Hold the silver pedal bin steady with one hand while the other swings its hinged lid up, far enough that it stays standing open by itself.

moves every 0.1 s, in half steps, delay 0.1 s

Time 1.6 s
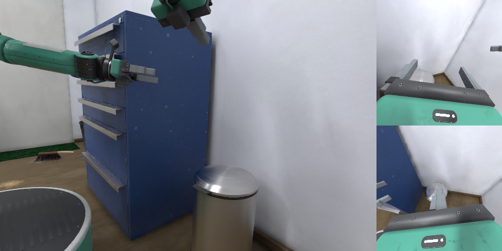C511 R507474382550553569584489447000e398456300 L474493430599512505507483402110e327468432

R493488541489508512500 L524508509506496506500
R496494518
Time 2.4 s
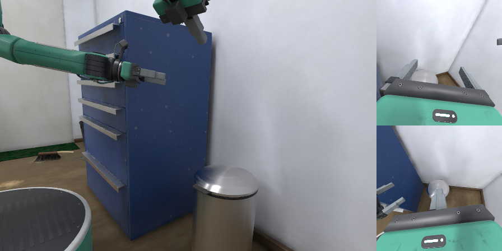C511 R507472389549560563582492444000e401461310 L479495431598516508510487401110e334467432

R491488548488508515500e517532591 L524508509506498506500e535498526
R489484565484512520500e517540645 L534512512508496510500e542494506
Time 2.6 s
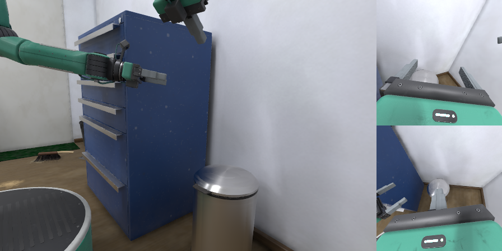C511 R506472392548563560581493442000e402461312 L481495432598517508510489401110e336468439

R489482572483512523500e517530664 L533514510507494513500e542494504
R489482565482512521500e517516657 L529512509507494514500
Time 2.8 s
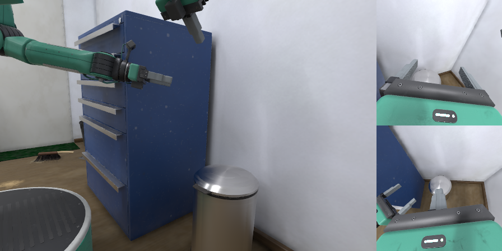C511 R505470400545570554579496439000e403466327 L485497433597520511513492401110e340467440

R489484559484510520500e512504650 L527514510507494514500
R489486548488508515500e513496610 L524512509507496513500
